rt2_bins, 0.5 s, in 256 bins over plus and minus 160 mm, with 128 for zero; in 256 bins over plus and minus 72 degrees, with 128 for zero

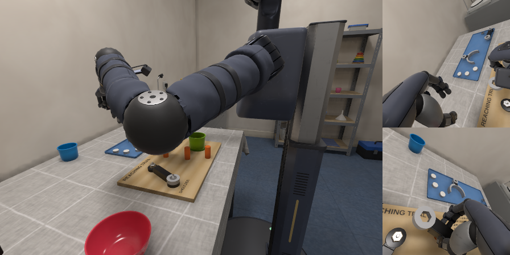R 458 62 872, 0 0 -100, 89 -46 0, 21, tips 15 28 124, 24 64 125, 6 64 125, -10 42 56, -22 41 51. L 520 240 1014, 10 -9 -99, -75 64 -14, 35, tips 15 -21 125, 24 -72 126, 6 -72 126, -10 -40 66, -21 -39 60. Base. Camera 57 755 1185, 32 -89 -32, -94 -34 -2

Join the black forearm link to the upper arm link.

0 120 140 112 129 128 126 237 128 128 128 128 128 128 128 128 128 128 128 128 128 128 128 128 128 128 128 128 128 161 128 128 128 128 128 128 128 128 128 128 128 128 128 128 128 128 128 128
